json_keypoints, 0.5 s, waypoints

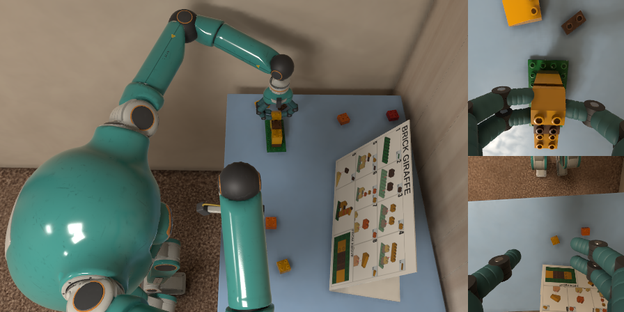R 365 -75 354, 0 0 -100, 0 100 0, 55, tips 0 -37 145, 12 35 146, -12 35 146. L 466 439 72, -1 0 -100, 100 3 -1, 25, tips 0 24 129, 12 -19 130, -12 -19 130. Base. Camera 378 -420 1253, -3 51 -86, 100 3 -2
{"right": {"points": [364.7, -75.4, 474.4, 364.9, -112.7, 354.3, 364.9, -37.3, 354.5], "thumb": [0.0, -37.2, 145.0], "index": [11.5, 35.3, 146.1], "middle": [-11.5, 35.3, 146.1]}, "left": {"points": [467.3, 439.5, 192.3, 488.7, 439.7, 72.1, 443.3, 438.4, 72.6], "thumb": [0.0, 23.7, 129.0], "index": [11.5, -19.1, 130.2], "middle": [-11.5, -18.7, 130.3]}, "base": [0.0, 0.0, 0.000]}

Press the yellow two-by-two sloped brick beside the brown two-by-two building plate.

{"right": {"points": [365.5, -75.5, 474.3, 365.5, -113.4, 354.3, 365.6, -37.6, 354.3], "thumb": [0.0, -37.7, 145.2], "index": [11.5, 35.7, 146.2], "middle": [-11.5, 35.7, 146.2]}, "left": {"points": [467.3, 439.5, 178.3, 481.6, 439.5, 58.2, 450.4, 438.6, 58.5], "thumb": [0.0, 5.5, 119.4], "index": [11.5, -4.1, 123.6], "middle": [-11.5, -3.5, 123.0]}, "base": [0.3, 0.1, 0.000]}
